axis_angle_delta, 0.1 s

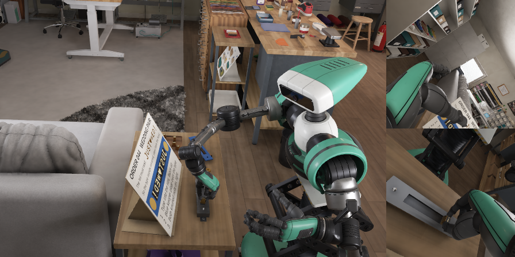R 491 82 50, 19 9 -98, -98 8 -18, 3, tips 16 34 124, 16 60 125, 6 44 68, -10 41 61, -22 40 55. L 401 446 377, 65 -75 11, -76 -65 1, 96, tips 15 12 123, 21 -106 124, 4 -106 125, -13 -107 122, -28 -104 102. Base. Camera 678 1100 1029, -10 -84 -54, -99 9 6

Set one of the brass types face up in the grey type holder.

right position: -0.1 -0.1 -0.2; gripper: 0.0; thumb: -0.1 0.4 -0.1; index: 0.0 -0.3 0.0; middle: 0.0 0.0 0.0; ring: 0.0 0.0 0.0; little: 0.0 0.0 0.0
left position: 0.0 0.0 0.0
